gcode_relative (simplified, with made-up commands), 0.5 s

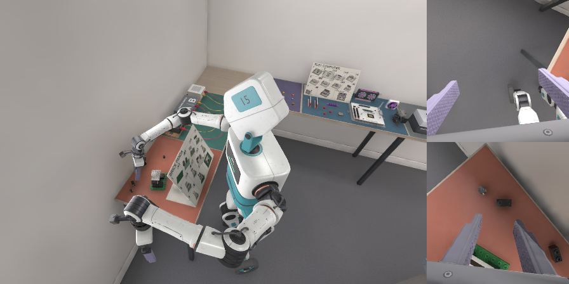R 647 -255 898, 23 8 -97, 20 -98 -3, 51. L 532 255 1149, 0 0 -100, 0 -100 0, 128. Base. Camera 400 601 2029, -17 -67 -73, -98 21 4

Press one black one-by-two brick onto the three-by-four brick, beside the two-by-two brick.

T1 G91 G1 X26.6 Y-1.9 Z-30.6 A-1.0 B-4.4 C6.5 S51.2
